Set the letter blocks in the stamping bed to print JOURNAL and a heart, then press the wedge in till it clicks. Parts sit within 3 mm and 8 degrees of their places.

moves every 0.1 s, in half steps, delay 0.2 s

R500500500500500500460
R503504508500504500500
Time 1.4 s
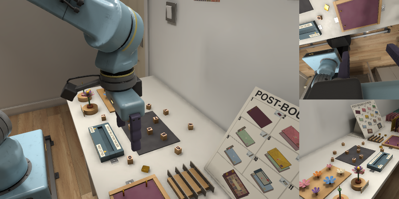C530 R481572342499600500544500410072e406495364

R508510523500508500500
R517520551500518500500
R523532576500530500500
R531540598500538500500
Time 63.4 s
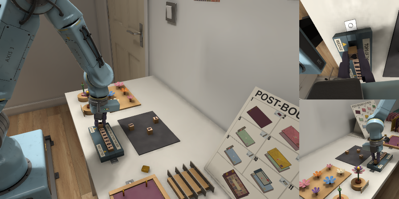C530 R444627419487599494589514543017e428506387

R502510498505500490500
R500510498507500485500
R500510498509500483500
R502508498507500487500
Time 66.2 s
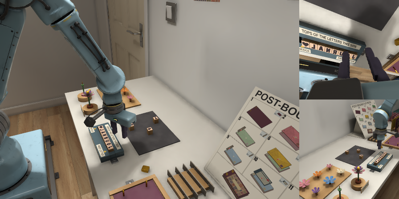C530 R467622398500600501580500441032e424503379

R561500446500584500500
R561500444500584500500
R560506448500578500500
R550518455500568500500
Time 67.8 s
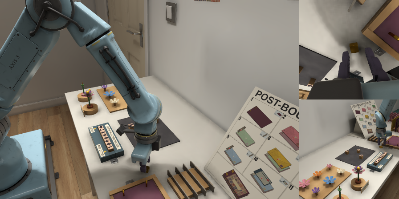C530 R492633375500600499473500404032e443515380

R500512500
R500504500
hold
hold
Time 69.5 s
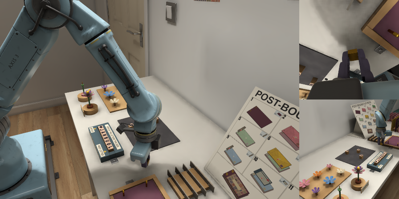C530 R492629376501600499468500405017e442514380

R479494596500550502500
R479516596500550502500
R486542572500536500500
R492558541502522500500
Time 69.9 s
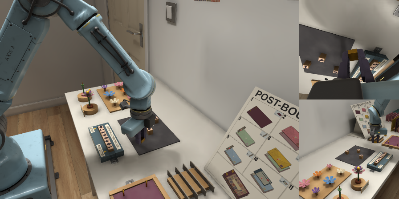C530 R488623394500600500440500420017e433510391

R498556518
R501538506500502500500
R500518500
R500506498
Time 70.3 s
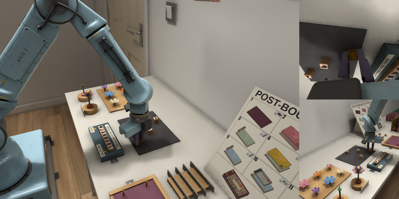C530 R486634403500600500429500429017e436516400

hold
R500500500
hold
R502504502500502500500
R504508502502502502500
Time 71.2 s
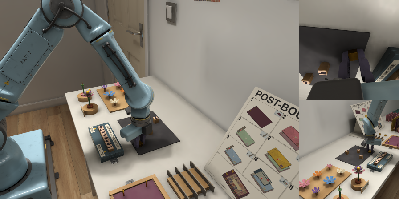C530 R487637403500600500429500430017e439518401

hold
hold
hold
hold
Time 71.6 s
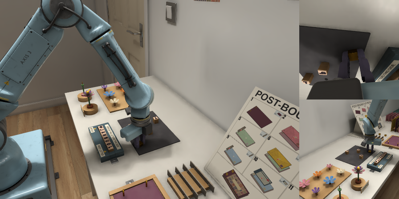C530 R487637403500600501429500430017e439518401

hold
R500500502500500500515
hold
hold
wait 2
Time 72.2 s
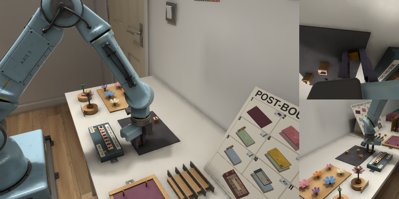C530 R487637403500600501429500430025e439518401

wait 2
R502498502
R502494502
R502488502502500502500
R500486500509500509500
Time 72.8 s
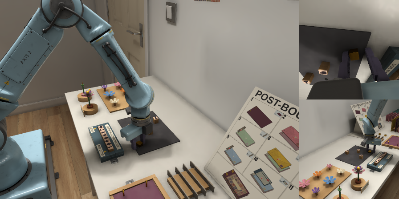C530 R487637403500600501429500430032e439518401

R502492498520500518500
R504498496527500528500
R504498496531500531500
R504496496535500533500
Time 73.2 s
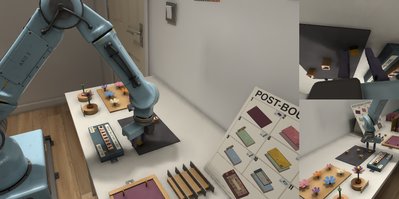C530 R487634403490599511428500430032e441518396

R504496496537500533500
R504496496535500533500
R502494496535500535500
R504494496535500533500
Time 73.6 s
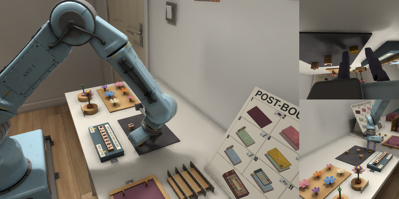C530 R488634402466587535428500430032e452524382

R506494495533500531500
R504494496527498528500
R502498496520500520500
R500498498511500511500
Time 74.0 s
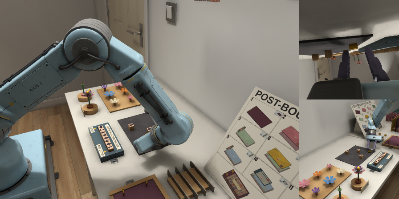C530 R489632402449568553428500431032e462534370

R500498500
hold
hold
R496510504
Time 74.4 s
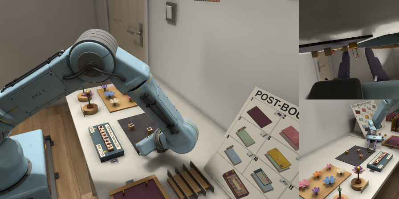C530 R489632401443557559428500430032e465539366

R491518509500502500500
R489520509
R490518505
R494510503
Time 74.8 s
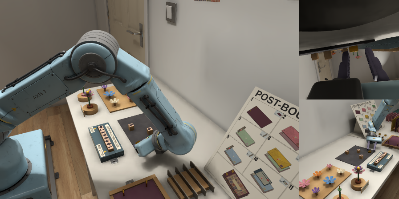C530 R488634402443557559428500431032e466540366

hold
R498504502
hold
R498504502500500500490
R498504502500500500490
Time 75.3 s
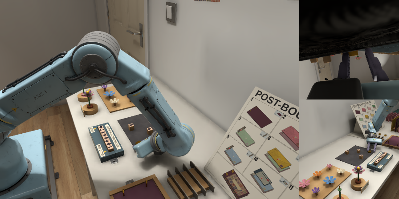C530 R487635403443557559428500431031e466541367

R498504502500500500482
hold
hold
hold
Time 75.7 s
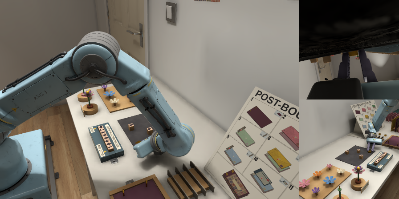C530 R487635403443557559428500431018e466541367

R498502502
R498488502
R498470502500500498490
R498444502495500494500
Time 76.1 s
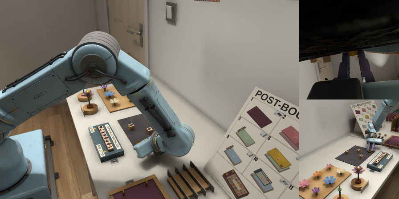C530 R487635403443557559428500431017e466541367

R496430504489500489500
R495442509478500480500
R491468513469500471500
R491488515465500465500
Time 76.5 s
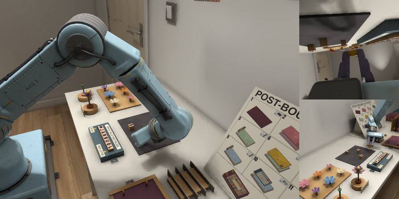C530 R486623403448565555428500431017e460531368

R491500515463500463500
R493506515461500463500
R493504513461500463500
R493502513461500463500
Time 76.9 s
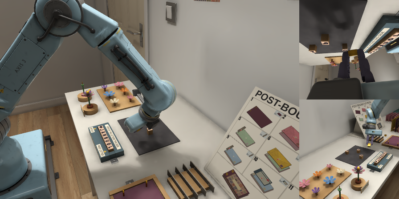C530 R485621407468588534428500431017e446518380

R493502513460500461500
R493502515460500461500
R493500513461500463500e442490567
R493500513463500465500e448496565
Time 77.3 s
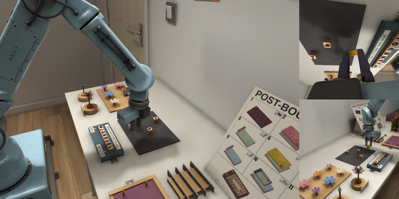C530 R483622409491599509428500431017e432511394

R495500512465500465500e446504573
R493502513465500467500e445516583
R493504513465500467500e440530596
R495518510469500471500e447546603
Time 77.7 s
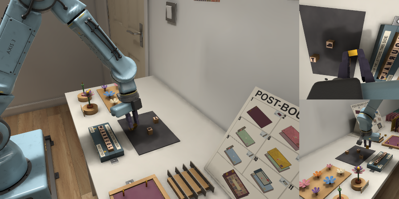C530 R482622412521596479428500430017e420510409

R495540509476500476500e461562606
R499548506482502484500e480562586
R498542502e498546550
R500530498
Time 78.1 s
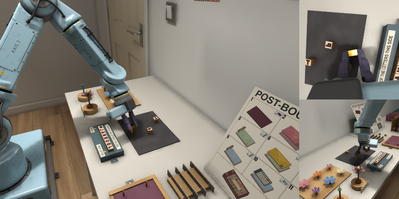C530 R480627414539583461429500430017e409519430

hold
hold
hold
R500502502500498502500
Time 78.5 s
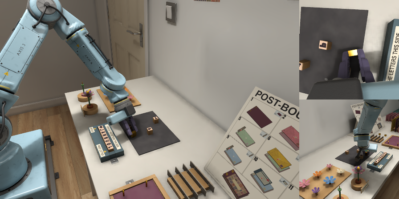C530 R480632414540582459428500430017e410525437

R500506502502498502500
R502508502
R500508500500500502500
R500500500500500500500
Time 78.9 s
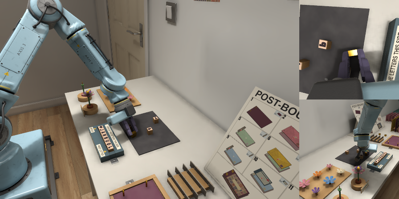C530 R480633414540583460429500430017e410525437

hold
hold
hold
hold
hold
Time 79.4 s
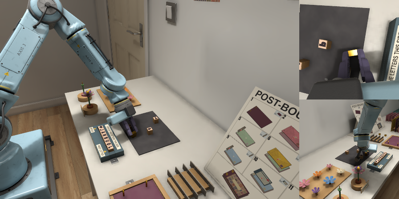C530 R480633414540582460429500430017e410525437

R500500500500500500515
hold
R502500502
hold
hold
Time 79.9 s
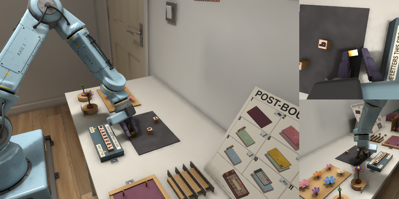C530 R480633415540583460429500430031e410525437

hold
R500496502500500502500
R500490502502500504500
R502486500507500505500
R502490500515500515500
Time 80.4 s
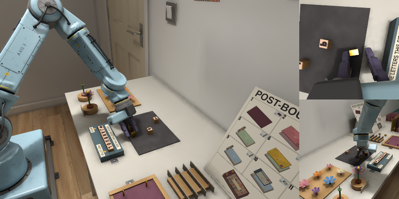C530 R481632415539583460429500430032e411525436

R502494498524500524500
R502494498529500530500e565458396
R500494500531500531500e559470400
R500494500533500531500e554480407
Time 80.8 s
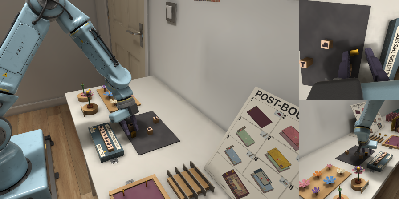C530 R481631415527592472429500430032e418518423

R500494500533498531500e549488417
R500494502526498526500
R500496502518500516500
R498498500509500509500
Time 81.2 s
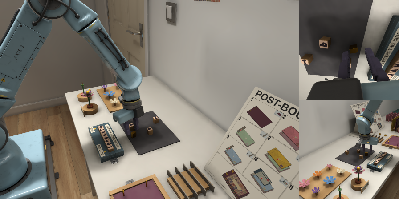C530 R481629415505600494429500430032e430513404

R500500500
hold
hold
R498508502500502498500
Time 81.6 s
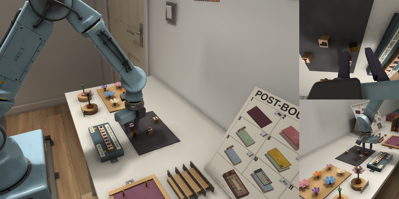C530 R481629415499600500429500430032e433513398

R496518504
R496522502
R496520498
R498512498
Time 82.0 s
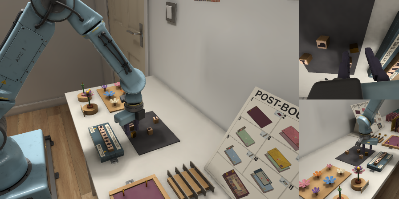C530 R480631416500600500428500430032e434513399

hold
hold
hold
R500500500500500500479
hold
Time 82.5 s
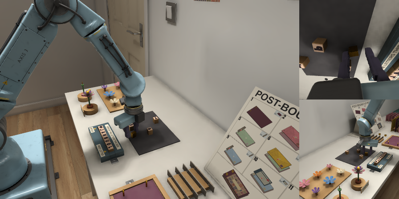C530 R480634415500600500428500430032e435515399

hold
hold
hold
hold
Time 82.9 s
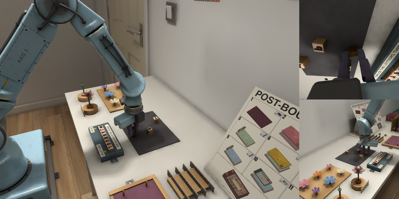C530 R480634415500600500428500430017e435515399

R500490500
R500474500500500500490
R486458503498504500500
R463448509496510502500
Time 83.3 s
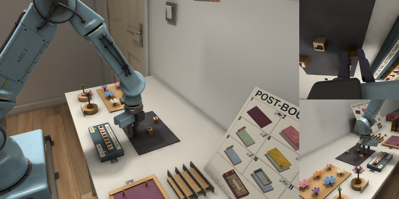C530 R480632415500600500428500430017e435514399

R432452520497518506500
R402474529495526510500
R388494530493532513500
R388502530493530511500
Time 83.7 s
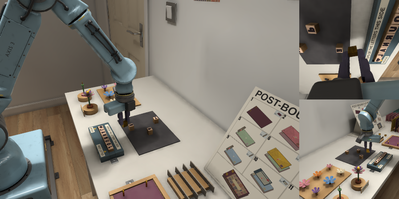C530 R469622418497600498421496438017e424508399

R414508524495524510500
R445514517497516508500
R473514508498508504500
hold
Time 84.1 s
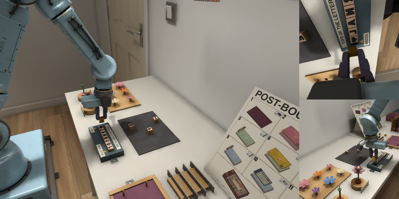C530 R448623424489599494411487456017e413504403

hold
hold
R500500500
hold
R502502498498500500500
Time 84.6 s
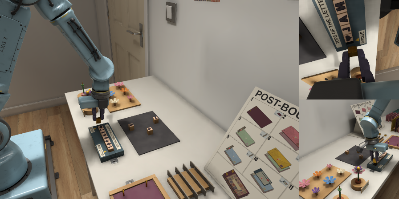C530 R446624425488599494410486458017e413505405

R506504495496500500500
R504508498
R502512498
R500516498
R502516500
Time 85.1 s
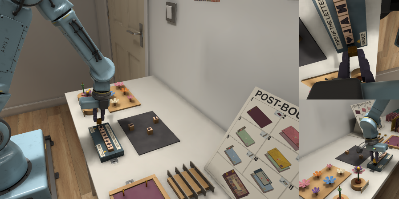C530 R446625424487599492410485458017e414505406

R502514502
R504510502
R502506500502498496500
R500506500505500490500
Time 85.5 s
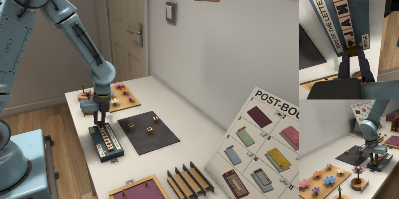C530 R447628424488599492410485458017e416507408

R498506500509500483500
R498506500509500483500
R498504500505500490500
hold
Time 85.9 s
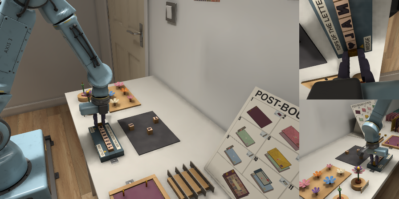C530 R447630424495600496410494457017e415507407

hold
R500504502
R500508502
R500510502
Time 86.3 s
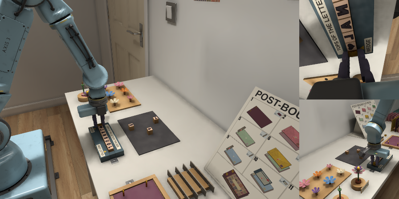C530 R447630424500600498410499457017e414506407

R500514502
R500518502
R500522502
hold
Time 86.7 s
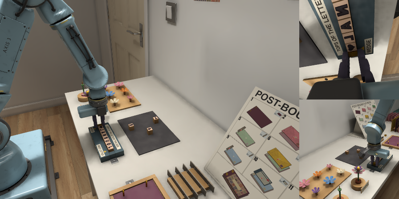C530 R447631424500600498410499457017e414506408

hold
hold
R500512502502500500528
R500506502
R500502502
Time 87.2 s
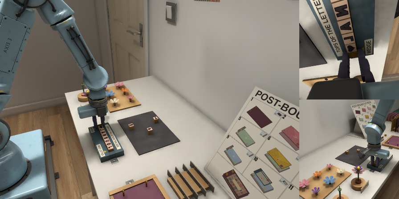C530 R447632424499600498410498457017e415507408

hold
R502500502
R502498502
R502486502
